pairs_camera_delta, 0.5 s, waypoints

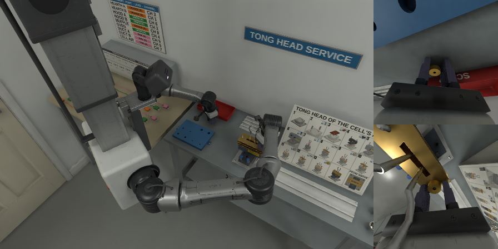R 371 100 1291, 4 62 79, 86 -42 28, 31. L 149 -27 1627, 16 63 76, -42 -65 63, 25. Base. Camera 1215, -8 -67 -74

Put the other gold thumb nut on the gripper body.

R: position x=+6 y=+1 z=-14 rotation rx=+0.3 ry=-0.3 rz=-0.1 | L: rotation rx=+0.0 ry=-0.1 rz=+0.0 grip=-25 | base forward=+0 left=+0 turn_left=+0.0
